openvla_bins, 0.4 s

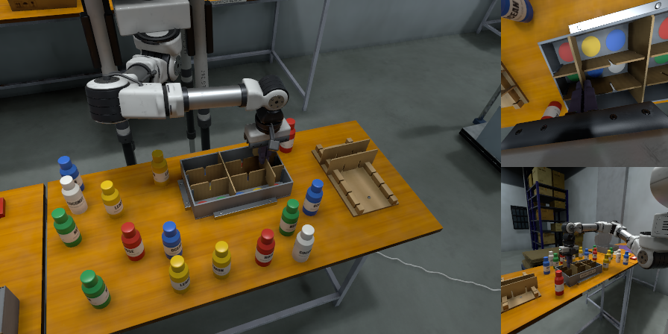R 37 -23 1028, -6 67 74, -94 21 -27, 2. Base. Camera 824, 6 -68 -73

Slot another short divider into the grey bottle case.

127 140 141 128 128 128 0 128 128 128
